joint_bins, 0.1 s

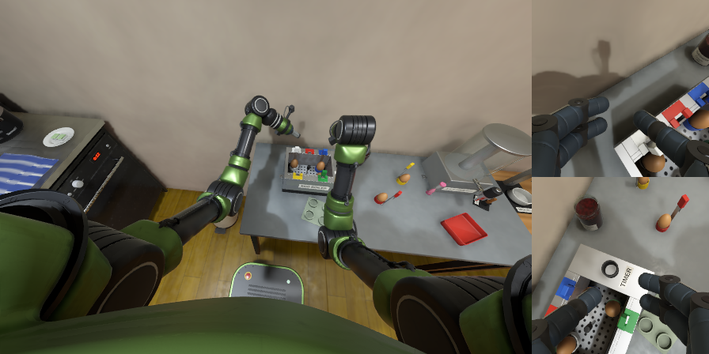R joints -7 21 127 -8 -101 144, 575 -235 293, 21 -44 -88, -89 -46 2, 36, tips 0 -27 145, 12 26 146, -12 26 147. L joints -11 36 78 54 -95 62, 726 -36 221, 52 -41 -75, -62 -79 0, 23, tips 0 21 145, 12 -19 147, -12 -20 147. Torso joints 617. Base. Camera 103 10 808, 52 7 -85, 12 -99 0

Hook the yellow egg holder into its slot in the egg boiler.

128 128 128 128 128 128 72 128 128 128 128 128 128 128 128 128 128 128 128 128 128 128 48 128 128 128 128 128 128 128 128 128 128 126 103 128
